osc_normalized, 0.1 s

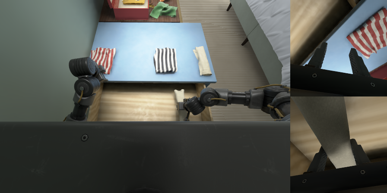R 375 -252 722, 31 0 -95, 0 100 0, 51. L 496 240 912, 41 -4 -91, 79 50 34, 50. Base. Head 0 66. Camera 110 0 1487, 41 0 -91, 0 -100 0

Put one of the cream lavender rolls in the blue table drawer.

[-0.003, -0.016, -0.047, 0.000, 0.000, 0.000, 0.11, 0.000, 0.000, 0.000, 0.000, 0.000, 0.000, 0.09, 0.000, 0.000, 0.000, 0.000, 0.000]
